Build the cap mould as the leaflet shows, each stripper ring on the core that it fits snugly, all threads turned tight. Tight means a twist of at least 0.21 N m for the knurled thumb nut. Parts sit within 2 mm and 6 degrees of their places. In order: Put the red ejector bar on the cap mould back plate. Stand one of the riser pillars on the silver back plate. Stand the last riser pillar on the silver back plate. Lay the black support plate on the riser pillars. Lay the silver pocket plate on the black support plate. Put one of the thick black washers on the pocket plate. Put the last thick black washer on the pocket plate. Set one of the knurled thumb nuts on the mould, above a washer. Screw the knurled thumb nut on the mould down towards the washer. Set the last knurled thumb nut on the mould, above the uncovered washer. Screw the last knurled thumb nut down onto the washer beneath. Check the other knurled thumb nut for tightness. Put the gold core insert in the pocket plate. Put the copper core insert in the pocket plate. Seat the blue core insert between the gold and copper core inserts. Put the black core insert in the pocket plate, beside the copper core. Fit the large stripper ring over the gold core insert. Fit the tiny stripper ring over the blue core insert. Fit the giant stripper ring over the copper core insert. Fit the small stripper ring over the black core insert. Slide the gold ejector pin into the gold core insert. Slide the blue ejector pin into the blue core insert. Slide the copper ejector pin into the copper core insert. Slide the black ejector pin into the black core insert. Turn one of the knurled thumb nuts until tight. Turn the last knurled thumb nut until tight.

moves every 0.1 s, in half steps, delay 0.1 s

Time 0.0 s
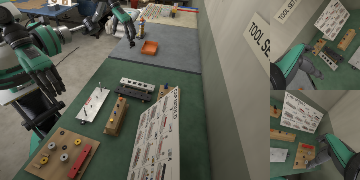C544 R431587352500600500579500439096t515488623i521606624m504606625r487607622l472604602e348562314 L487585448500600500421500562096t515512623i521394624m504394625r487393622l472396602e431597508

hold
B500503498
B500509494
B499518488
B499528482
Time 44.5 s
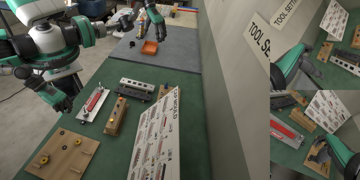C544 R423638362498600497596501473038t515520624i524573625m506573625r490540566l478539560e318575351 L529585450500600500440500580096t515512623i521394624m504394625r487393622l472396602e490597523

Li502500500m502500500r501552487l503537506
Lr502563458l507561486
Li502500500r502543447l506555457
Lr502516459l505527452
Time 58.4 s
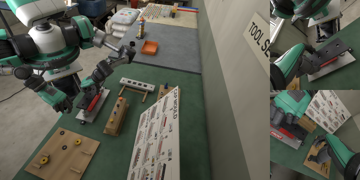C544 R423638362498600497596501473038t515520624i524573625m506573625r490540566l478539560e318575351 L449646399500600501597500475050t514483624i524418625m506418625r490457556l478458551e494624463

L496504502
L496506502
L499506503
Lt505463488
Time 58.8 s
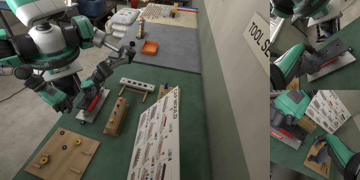C544 R423638362498600497596501473038t515520624i524573625m506573625r490540566l478539560e318575351 L449648399500600501597500475050t514483624i524418625m506418625r490457556l478458551e494625464

L498496501499500498500
hold
hold
hold
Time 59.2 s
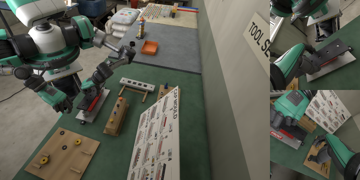C544 R423638362498600497596501473038t515520624i524573625m506573625r490540566l478539560e318575351 L449649399501600501597499475050t515483624i524418625m506418625r490457556l478458551e494625464

hold
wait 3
L498502501
L498510501501500502500
L498512501
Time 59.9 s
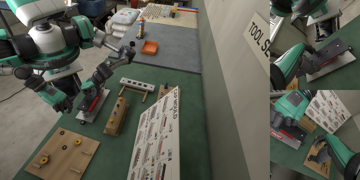C544 R423638362498600497596501473038t515520624i524573625m506573625r490540566l478539560e318575351 L449651399500600501597500474050t515483624i524418625m506418625r490457556l478458551e494625464

L498508501
L498506501
L498504501
hold
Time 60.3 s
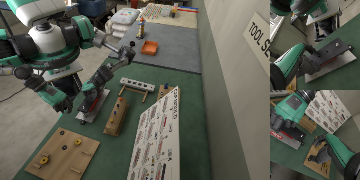C544 R423638362498600497596501473038t515520624i524573625m506573625r490540566l478539560e318575351 L449653399500600501597500474050t515483624i524418625m506418625r490457556l478458551e493626465

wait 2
L496502502
hold
L498502501
L502502499500498500500
L499502498
L496502500
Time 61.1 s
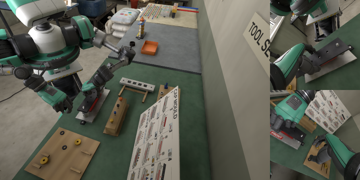C544 R423638362498600497596501473038t515520624i524573625m506573625r490540566l478539560e318575351 L449653399500600501597500475050t515483624i524419625m506419625r490457556l478458551e493627465

L499494503
L502490504498502501500
L500490504
L495492504500498500500
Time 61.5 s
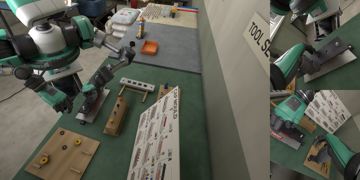C544 R423638362498600497596501473038t515520624i524573625m506573625r490540566l478539560e318575351 L449654399500600501597500474050t515483624i524419625m506419625r490457556l478458551e493627465

L496492502
L500492500500500500500
hold
L498492501
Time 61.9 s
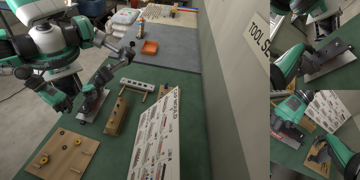C544 R423638362498600497596501473038t515520624i524573625m506573625r490540566l478539560e318575351 L449654399500600501597500475050t515483624i524419625m506419625r490457556l478458551e493627465

hold
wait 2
L501492502496500502500
L501492502494498501500e507494510
L497494504496500500500e505494506
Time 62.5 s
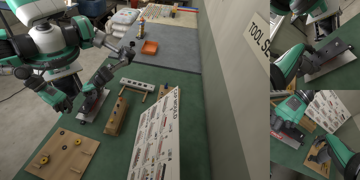C544 R423638362498600497596501473038t515520624i524573625m506573625r490540566l478539560e318575351 L449654399499600500597501475050t515483624i524419625m506419625r490457556l478458551e494626466

L495494504500502500500e500498500
L499492503e499498498
L501492502e502498499
L498492501e502498499
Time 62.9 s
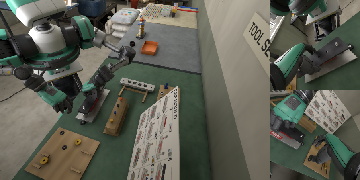C544 R423638362498600497596501473038t515520624i524573625m506573625r490540566l478539560e318575351 L449654399499600499597500474050t515483624i524419625m506419625r490457556l478458551e494626466

L494492501498498501500
L497492499
L502494499500502500500
L498494501
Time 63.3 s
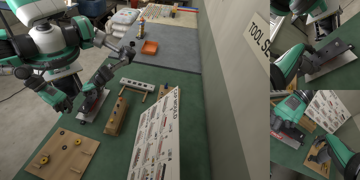C544 R424638362498600497596501473038t515520624i524573625m506573625r490540566l478539560e318575351 L449654399499600499597501475050t515483624i524419625m506419625r490457556l478458551e494626466

L495492503500498500500
hold
L499492503
Li498519497m500519494
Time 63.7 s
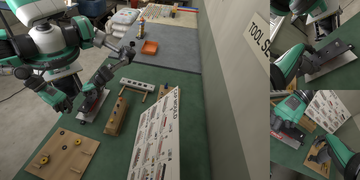C544 R423638362498600497596501473038t515520624i524573625m506573625r490540566l478539560e318575351 L448654399499600499597500475050t515483624i524419625m506419625r490457556l478458551e494626466

hold
hold
L498508501
L498520501
L499520503
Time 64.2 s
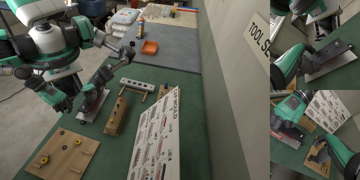C544 R423638362498600497596501473038t515520624i524573625m506573625r490540566l478539560e318575351 L448657399499600499597500475050t515484624i524419625m507419625r490457556l478458551e494627467

L498512501
hold
hold
L498502501t503471493i498514498m499514496
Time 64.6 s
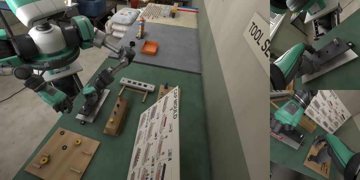C544 R423638362498600497596501473038t515520624i524573625m506573625r490540566l478539560e318575351 L448659399499600499597501475050t515484624i524419625m507419625r490457556l478458551e493628467

Lt501490499i499505500m500505499
Lt500501500i500499500m500499500
Lt500501500i500498500
L501500502t500501500i500498500m500498500
Lt500501500i500497500m500497500
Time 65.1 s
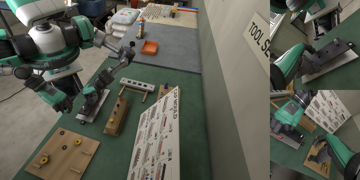C544 R423638362498600497596501473038t515520624i524573625m506573625r490540566l478539560e318575351 L448659399499600499597500475054t515487625i523417625m507417625r490457556l478458551e493628467

Lt500505499i500495500m500494500r500501501l500501501
Lt500508499i500495500m500494500r500503503
Lt500505500i500498500m499497500r500502506l501502505
Lt500502500i500501500m499501500r500501506l501501504
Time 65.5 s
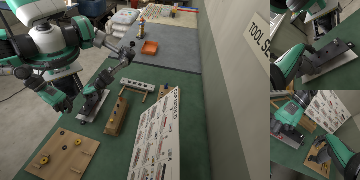C544 R423638362498600497596501473038t515520624i524573625m506573625r490540566l478539560e318575351 L448659399499600499597500475065t515492624i523412625m507411625r490459558l478459552e493628467

L500496500t500499500i500503500m499503500r500500503l501501506
L500476500m500503500r500500502
L503450501t500499500r500500502l500501504
L513426505500492500500l500500502
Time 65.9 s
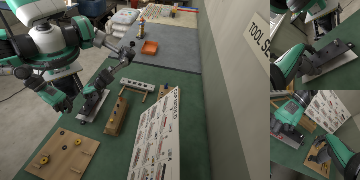C544 R423638362498600497596501473038t515520624i524573625m506573625r490540566l478539560e318575351 L449656399499600499597500475063t515492624i523415625m506414625r490460563l479460558e494627466

L529416510500480500500t500501500i500498500m500499500r500500502l500500501
L556434519502464499500r500500502e525464550
L578464528502450499500e524468582
L591492536500444500500e517476603
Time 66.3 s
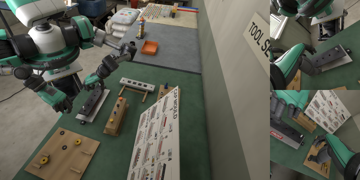C544 R423638362498600497596501473038t515520624i524573625m506573625r490540566l478539560e318575351 L457641402500600499600500495064t515493624i523413625m506414625r490460565l478461559e498620476

L594510538501442502500e507478610
L592518542501440502500e499472612
L592520546502440499500e492462611
L590520552502442499500
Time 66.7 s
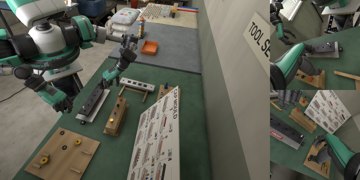C544 R423638362498600497596501473038t515520624i524573625m506573625r490540566l478539560e318575351 L477643411500600499592501539064t515493624i523413625m506413625r490460566l478461559e498613501

L587520555500444500500
L585522561500446500500
L583522564500446500500
L576524569500448500500
